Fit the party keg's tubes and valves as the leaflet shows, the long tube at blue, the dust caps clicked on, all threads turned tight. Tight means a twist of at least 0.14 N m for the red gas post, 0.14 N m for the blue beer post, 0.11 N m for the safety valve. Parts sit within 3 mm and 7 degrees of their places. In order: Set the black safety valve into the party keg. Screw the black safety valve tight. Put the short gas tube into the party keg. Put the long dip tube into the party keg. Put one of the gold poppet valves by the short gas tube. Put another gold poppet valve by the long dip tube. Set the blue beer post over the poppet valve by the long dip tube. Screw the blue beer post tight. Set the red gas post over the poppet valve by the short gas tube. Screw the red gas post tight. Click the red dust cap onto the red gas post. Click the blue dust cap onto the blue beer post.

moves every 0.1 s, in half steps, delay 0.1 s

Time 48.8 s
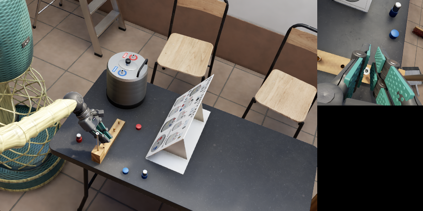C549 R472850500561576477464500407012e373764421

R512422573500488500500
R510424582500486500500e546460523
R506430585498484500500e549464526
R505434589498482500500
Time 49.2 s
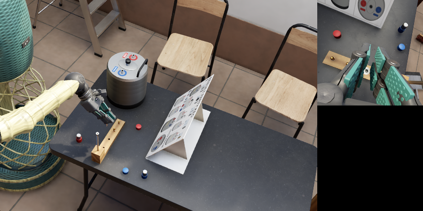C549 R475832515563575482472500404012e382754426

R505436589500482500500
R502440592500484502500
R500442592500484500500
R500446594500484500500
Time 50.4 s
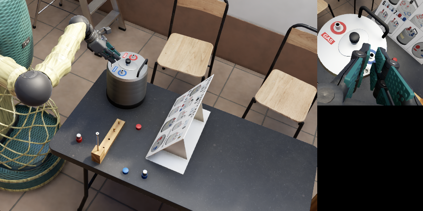C549 R476799579565576505509499400012e420729460

R538500598502496500500
R540508579
R536512553
R522508526
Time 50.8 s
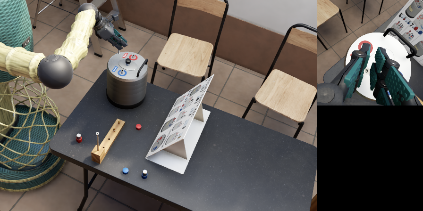C549 R484798600564576508513499401012e433729479

hold
hold
hold
R500500500
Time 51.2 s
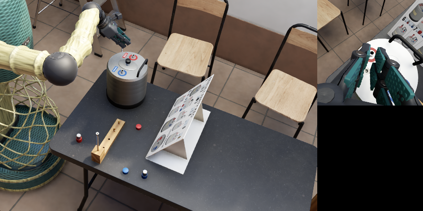C549 R487799604565576509513500401012e436730482

hold
R510500500
R529500500
R545502498
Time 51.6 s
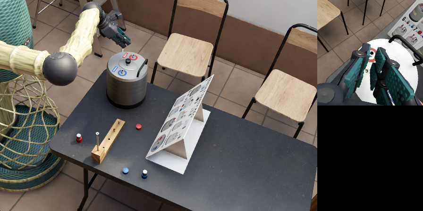C549 R487799604565576508513500401012e436730482

R553504499
R547508500
R536514498
R522514499
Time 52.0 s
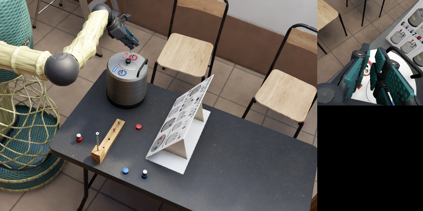C549 R498800603564576508513500401012e437732484

R508506500
hold
hold
hold
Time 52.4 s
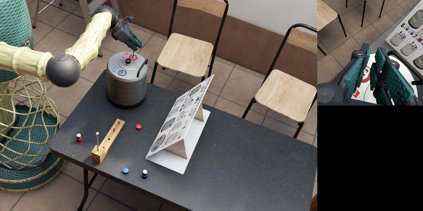C549 R501802603565576508513500401012e438733484

hold
R500500500
R500502500
R500506500
R500508500
R500506500
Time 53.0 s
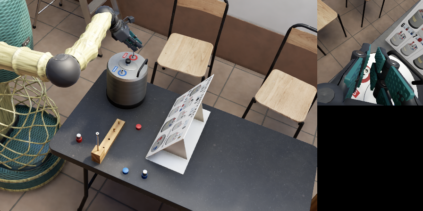C549 R501803603565576508513500401012e438733484

R500506500
R500510500
R500512502
R500510502
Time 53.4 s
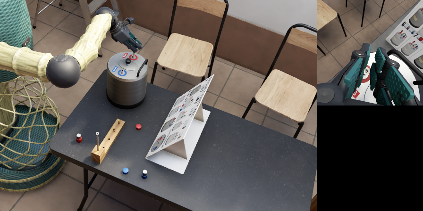C549 R501804603565576508513500401012e438734484

R500510500
R500510500
R500510500
R498510500
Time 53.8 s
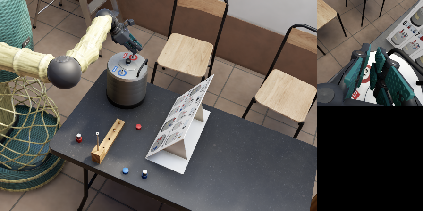C549 R501807603565576508513500401012e438736484

R498510502
R500510502
R500510500
R500510500
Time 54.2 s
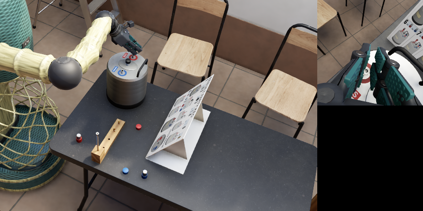C549 R501809603565576508513500401012e439737484

R500508500
R500504500
R500502500
R500504500
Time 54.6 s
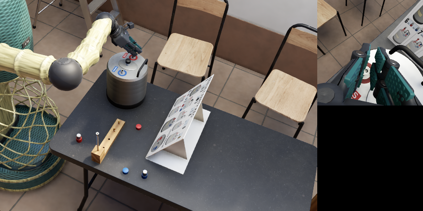C549 R501811603565576508513500401012e439738484

hold
hold
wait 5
R498502500500500500513
hold
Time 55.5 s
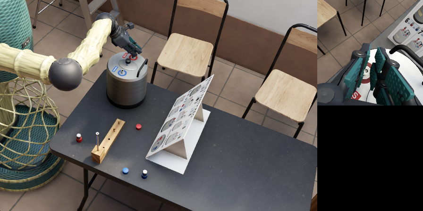C549 R501811603565576508513500401012e439738484

R500500500
hold
hold
hold
R489472494
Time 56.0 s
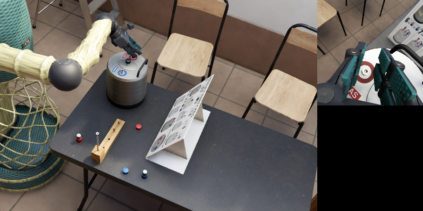C549 R501811603565576508513500401025e439738484

R474446483500502500500e479468480
R460440458498508500500e469466462
R455448434498514500505
R455462418500520502500
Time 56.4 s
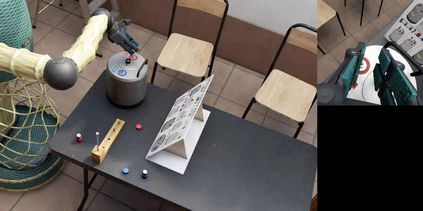C549 R496802598565576507511500401025e435733479

R455476409500526502500
R457484405500528502500
R458490405498530502500
R460496402498530502500e451494447
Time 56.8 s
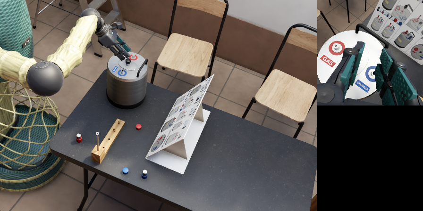C549 R486796579565576496493500400030e424728466

R462500402498530502500e451502445
R464504401498530500500e449502446
R464508401498530500500e448504448
R464510401498530502500e446508449
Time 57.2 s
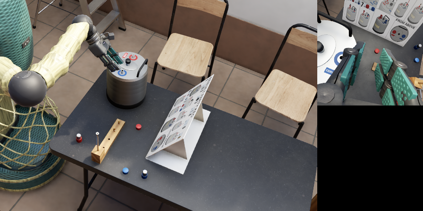C549 R478796557562576482472500404030e413727454

R466510401500530502500e442510449
R466514401500530502500e440512452
R468516401498532502500e443514453
R470518402498530502500e441518454
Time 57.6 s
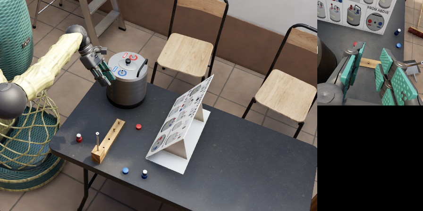C549 R470798535556577469451501413030e400730442

R470520402500530500500e437522455
R472522400500526500500e431524456
R474526401498520502500e427528455
R478530402498514500500
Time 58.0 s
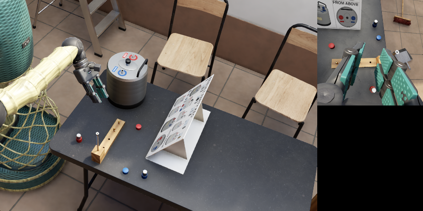C549 R464802513548577459434501425030e385735431

R484534407500508500500
R492534428
R501532449
R505518474
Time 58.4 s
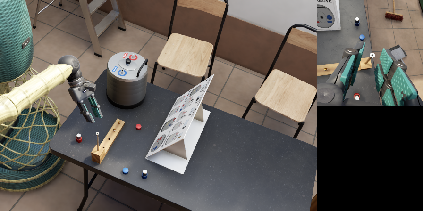C549 R460810493545578456429500429030e368742422

hold
hold
hold
hold
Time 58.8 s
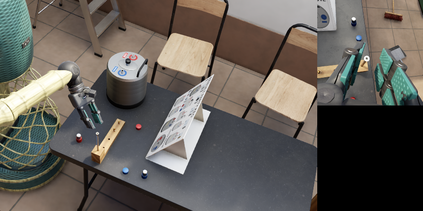C549 R461812490545578455429500429030e365743421

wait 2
R500498502
hold
R500500502
R500500502
R507510496
R517528484
R523540476
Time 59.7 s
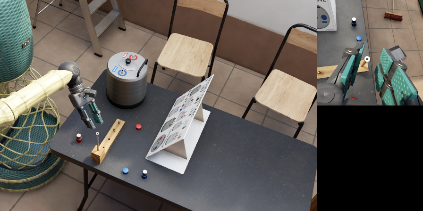C549 R461813490545578455429500429030e366743421

R523542476
R517532484
hold
R500500500
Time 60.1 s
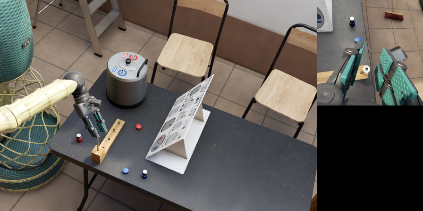C549 R466821485544578455429500430030e367747421

R498498502500500500470
hold
hold
hold
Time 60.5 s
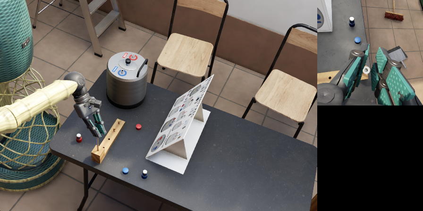C549 R466821485544578455429500430012e367747421

hold
hold
R500466500e494492501
R500430500e486476501
R500410502e484464501
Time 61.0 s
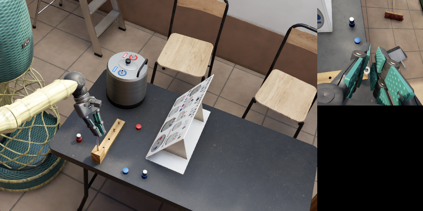C549 R466818485545578455429500429012e366746420

R501402506e486460503
R507408523498496500500e502460508
R512418546498490500500
R519428569500480500500
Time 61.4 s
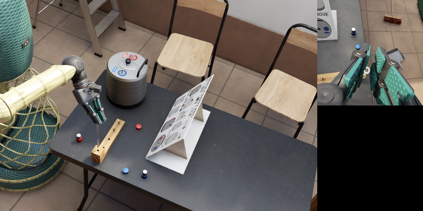C549 R467798487545578456430500428012e364738421

R522436583500472500500
R524440591500468500500
R524446591500466500500
R525450595502464500500e539472526
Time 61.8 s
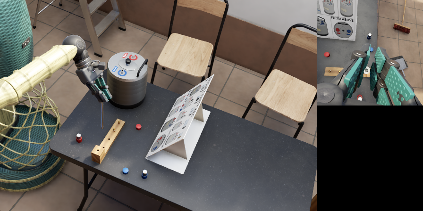C549 R471783504552578465445499416012e372728427

R524452597502462500500e541478528
R526454599500462500500e543476529
R526456601500464500500
R526460601502464500500
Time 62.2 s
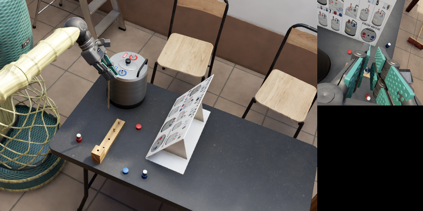C549 R476772526560578480470499405012e381721434

R526462601502464500500
R527464603502464500500e551486538
R527470605502468500500e557488543
R527476605502476498500e563484554
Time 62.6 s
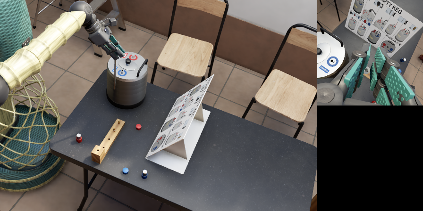C549 R482763548562578497496499400012e392716443

R527480603502484498500e565478561
R522490589e560482560
R517500568
R510504535
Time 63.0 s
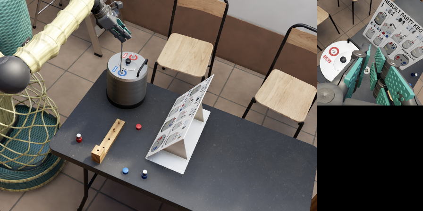C549 R487759570563578505509500400012e406711456

hold
hold
hold
R500500502
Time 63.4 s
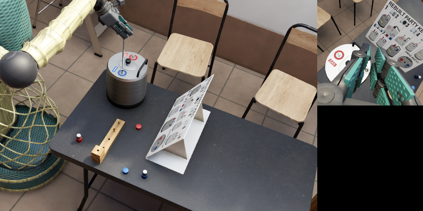C549 R488760574563577506509500400012e409711459

R500502502500500502500
R502504500
R502506500500500502500
R502508500
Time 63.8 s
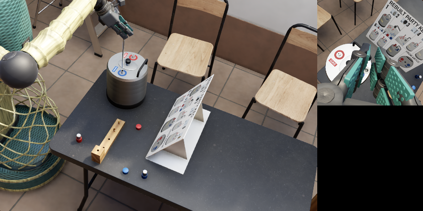C549 R489760574562578506509500400012e409711459

R500508502
R498506502
R498506500
R500508500
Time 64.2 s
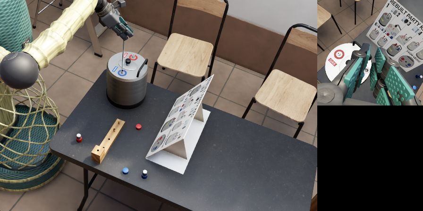C549 R489762574562578506509500400012e410711459

R500510500
R500510500
R500506500
hold
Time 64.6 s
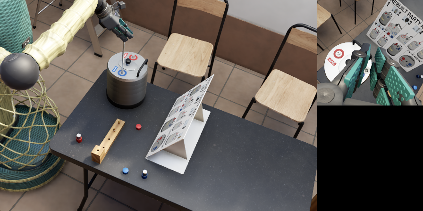C549 R489764574562578506509500400012e410712459

hold
R500528502
R500558502
R500576500
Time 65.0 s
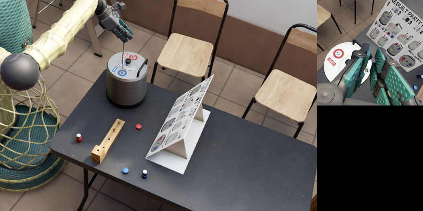C549 R489767574562578506509500400012e411713459

R498582500e520544496
R498584500e521550495
R500584500e522548499
R498586502
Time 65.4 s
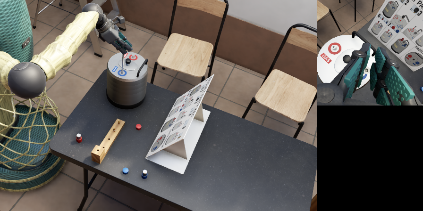C549 R489784574562578506509500400012e415722458

R498584502
R498574500
R498566500
R498548500
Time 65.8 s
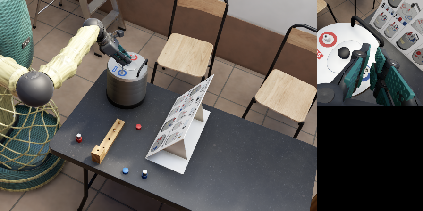C549 R489803574562578506509500400012e419732459

R500530500
R500514500
hold
hold
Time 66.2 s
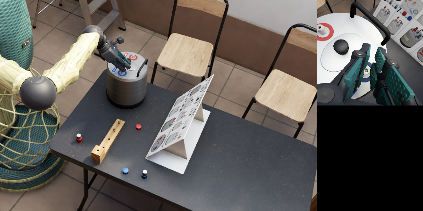C549 R489810574562578506509500400012e421736459

hold
R500498500500500500513
hold
hold
hold
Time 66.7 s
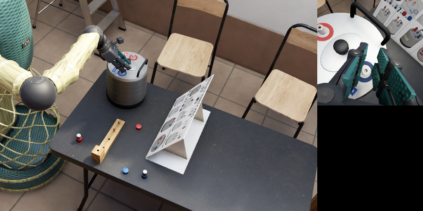C549 R489810574562578506509500400026e421736459

hold
hold
R489478494
R474460483500502500505e475482479
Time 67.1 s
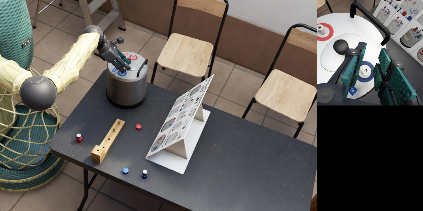C549 R489810574562578506509500400025e421736459

R458474458500506500500
R451508435500510498500
R455540424500514498500
R461564427500518498500
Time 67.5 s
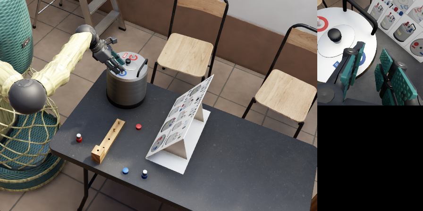C549 R480806565563578503505500400030e413734451

R469578435500518498500
R476586440499518496500e479564470
R484592444499518496500e487570478
R493594450498518498500e495570485
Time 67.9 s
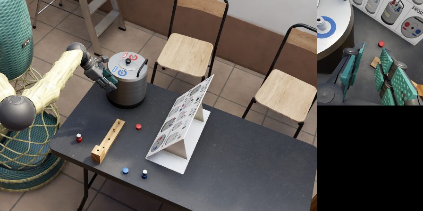C549 R473823550564576495492501400030e405746442

R503598456498516498500e497568488
R510598461498512498500
R518582471
R523560483
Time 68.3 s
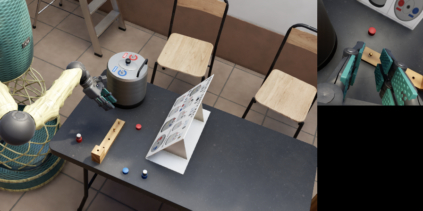C549 R474844540564575487480500402030e404760439

R515530493
R504510499
hold
R500498500
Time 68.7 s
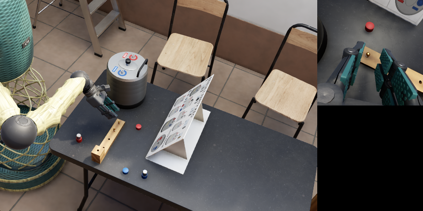C549 R477853537564575486480499402030e405765439

hold
hold
R514512499
R530526495
R538538494
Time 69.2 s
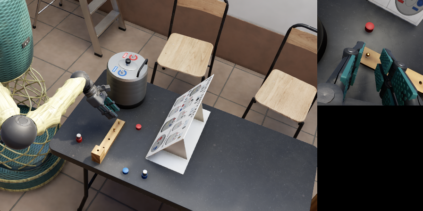C549 R478853537565575486480499402030e405766439

R537542492502500500500
R531536493
R523528495
R512516497
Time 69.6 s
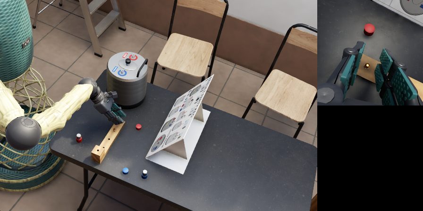C549 R486862535564575486479500402030e408770441

hold
R500498502
R500498502500500500470
hold
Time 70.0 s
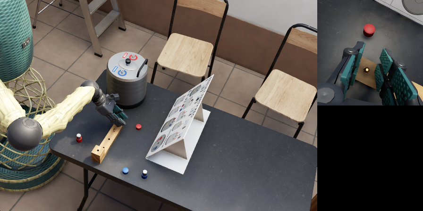C549 R488864535565575487480500402030e408771442

hold
hold
hold
hold
R498468500
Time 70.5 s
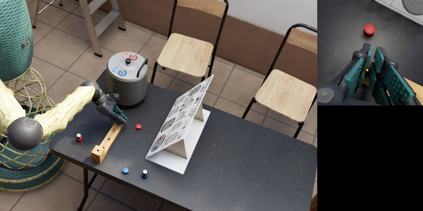C549 R488864535565575487480500402009e408771442

R498434502
R494414511500496500500
R488404521500490500500
R484402528498484500500
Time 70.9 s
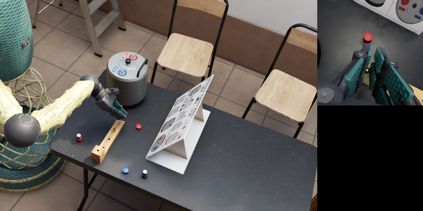C549 R487852536565575488481500402009e407763441

R480404537500480500500e485442495
R477408546500480500500e490446500
R479412552500480500500e495444505
R480418560500478502500
